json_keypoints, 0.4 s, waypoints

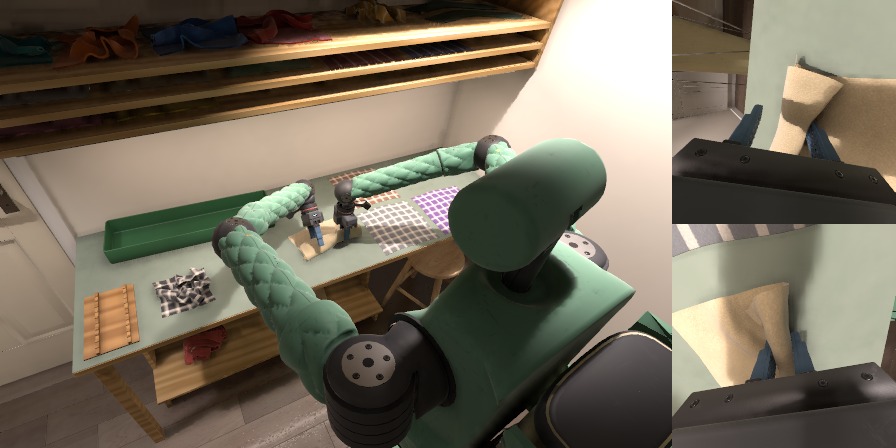R 770 -187 28, -6 1 -100, -99 9 7, 21. L 774 -67 38, -69 7 -72, 72 -7 -69, 59. Base. Camera -78 426 1045, 61 -41 -68, -52 -85 4
{"right": {"points": [777.5, -187.4, 147.8, 790.2, -188.4, 26.7, 749.2, -184.7, 29.4]}, "left": {"points": [856.2, -75.6, 125.3, 802.3, -69.6, 11.3, 745.6, -64.5, 65.4]}, "base": [0.0, 0.0, 0.000]}

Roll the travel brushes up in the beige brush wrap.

{"right": {"points": [800.5, -189.6, 145.8, 788.3, -188.0, 24.7, 749.0, -184.5, 35.6]}, "left": {"points": [834.8, -65.3, 142.5, 816.0, -63.5, 17.0, 743.1, -56.4, 55.2]}}
